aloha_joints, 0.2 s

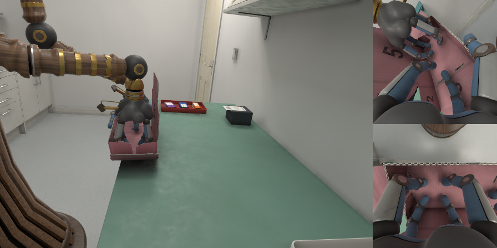R joints 0 5 -26 83 2 -87 -23, 525 -48 880, 0 -1 -100, 66 75 0, 54, tips 0 -38 178, 38 -2 178, 2 35 178, -35 -1 178. L joints -12 1 27 68 64 -88 -30, 519 96 918, 13 -90 -41, -99 -8 -13, 163, tips 0 102 181, 8 0 178, 0 -80 178, -35 4 179. Torso joints 690. Base. Camera 586 -800 1266, 15 92 -36, 99 -13 9
[-0.201, 0.015, 0.475, 1.193, 1.120, -1.533, -0.528, 0.83, 0.000, 0.102, 0.181, 0.008, 0.000, 0.178, 0.000, -0.080, 0.178, -0.035, 0.004, 0.179, -0.004, 0.085, -0.447, 1.442, 0.030, -1.519, -0.405, 0.27, 0.000, -0.038, 0.178, 0.038, -0.002, 0.178, 0.002, 0.035, 0.178, -0.035, -0.001, 0.178, 0.690, 0.000, 0.000, 0.000]

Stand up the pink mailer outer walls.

[-0.191, 0.030, 0.485, 1.147, 1.131, -1.546, -0.564, 0.66, 0.000, 0.074, 0.183, 0.007, 0.000, 0.177, -0.013, -0.068, 0.179, -0.051, 0.002, 0.182, -0.002, 0.079, -0.445, 1.411, 0.035, -1.485, -0.416, 0.30, 0.000, -0.038, 0.179, 0.035, 0.002, 0.180, -0.003, 0.040, 0.180, -0.042, 0.001, 0.178, 0.688, 0.000, 0.000, 0.000]
